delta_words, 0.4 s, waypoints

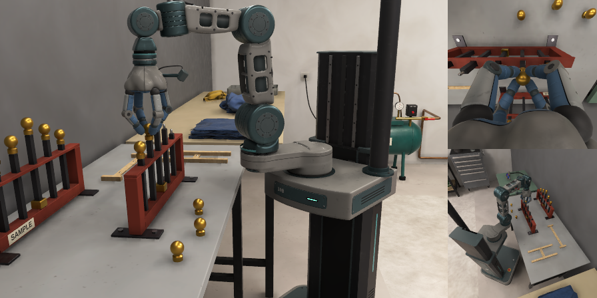R -201 214 1044, -2 100 -1, -80 -2 -59, 21, tips 0 -19 156, 21 0 156, 0 20 157, -19 0 156. Base. Camera 452, -1 26 97, 100 3 0

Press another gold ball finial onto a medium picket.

R down 1 tipright 1 open 14t500491501i509500501m500509500r491500501 B500500500
